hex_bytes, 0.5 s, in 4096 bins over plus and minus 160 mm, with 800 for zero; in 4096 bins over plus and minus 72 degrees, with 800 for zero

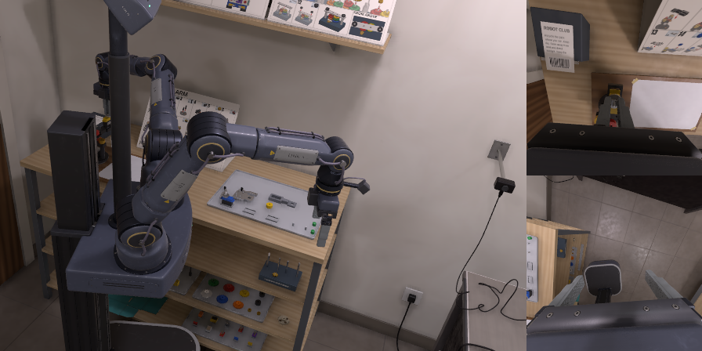R 247 776 1032, 0 100 0, 1 0 -100, 110. L -534 941 1903, 0 100 0, 93 0 -36, 11. Base. Camera 1136, 7 52 85, 99 -13 0

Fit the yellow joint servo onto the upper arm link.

8008008008008008000007F88098618007FE80EFF2800800800
